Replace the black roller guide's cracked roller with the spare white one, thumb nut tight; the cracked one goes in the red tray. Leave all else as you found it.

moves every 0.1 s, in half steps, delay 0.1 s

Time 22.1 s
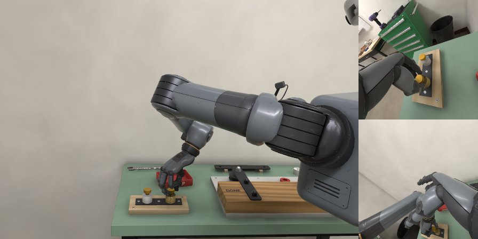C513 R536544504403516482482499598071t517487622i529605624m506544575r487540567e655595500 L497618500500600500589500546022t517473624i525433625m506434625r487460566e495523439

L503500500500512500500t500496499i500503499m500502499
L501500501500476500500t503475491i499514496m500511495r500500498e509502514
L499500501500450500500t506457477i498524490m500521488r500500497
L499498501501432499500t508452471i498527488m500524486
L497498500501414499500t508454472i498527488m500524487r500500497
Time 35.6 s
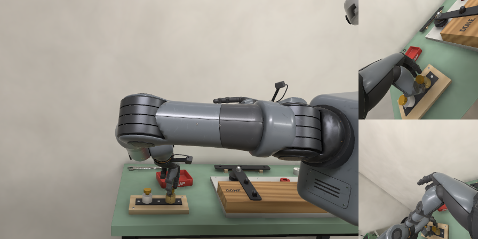C513 R536544505403516482482499598071t517487622i529605624m506544575r487540567e655594499 L498617499500600500481500402030t517476623i526429625m506430625r487459564e484530398

hold
L500498500500514500500
L500498500499532501500
L499500499500552503500
L497502500501568501500
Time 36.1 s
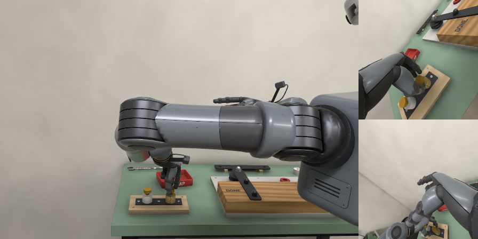C513 R536544505403516482482499598071t517487622i529605624m506544575r487540567e655594499 L498617499500600499470499405030t517476623i526430624m506430625r487459566e484532398

L497504500500586500500
L499502501499600501500
L499500501499606501500
L499500501500608503500
L500500503500608503500
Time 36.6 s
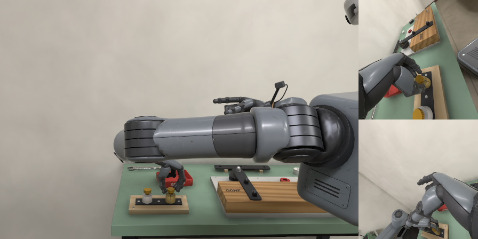C513 R536544505403516483482499598071t517487622i529605624m506544575r487540567e655594500 L497618499501600500409500458030t517476623i526430624m506430625r487459566e485544411

L500500503499606504500
L499500501499606504500
L499500501499608504500
L500500503497608506500
L500500503497608506500
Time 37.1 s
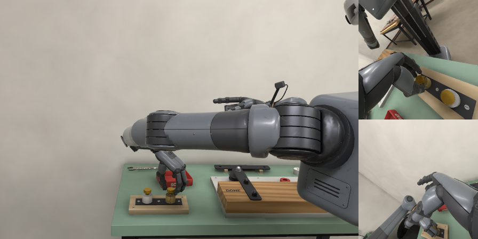C513 R536544505403516483482499598071t517487622i529605624m506544575r487540567e655594499 L497618499502600501423501564030t517476623i526430624m506430625r487459566e496544440

L499498501500608506500e523466542
L499498501500606506500
L499500501499606504500
L500500500500608503500
L500498500500606503500
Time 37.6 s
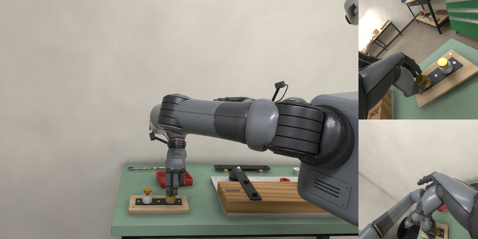C513 R536544505403516482482499598071t517487622i529605624m506544575r487540567e655594499 L497618500501600500504500600030t517476623i526430624m506430625r487459566e500537446

L500498500500606503500t500498501i500502501m500503500
L503498500500600503500t500496500i500504500m500505500
L503500500500592503500t500496500i500505500m500505500e487454476
L501500499499576501500t500495500i499506500m500505500
L501498499500552500500m500501500
